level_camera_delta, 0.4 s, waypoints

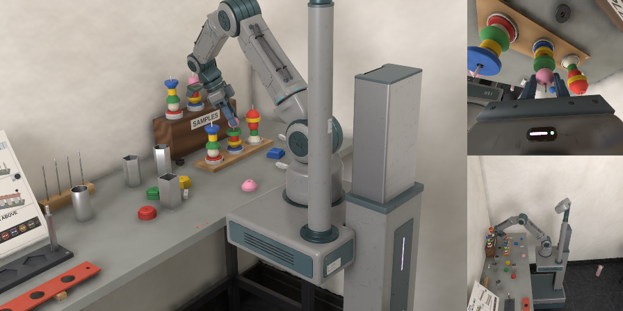R -32 665 1890, 43 90 -5, 13 -1 99, 34. Base. Camera 789, -2 39 92, 100 5 0

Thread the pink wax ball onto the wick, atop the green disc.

R500509500500500500516 B500500500
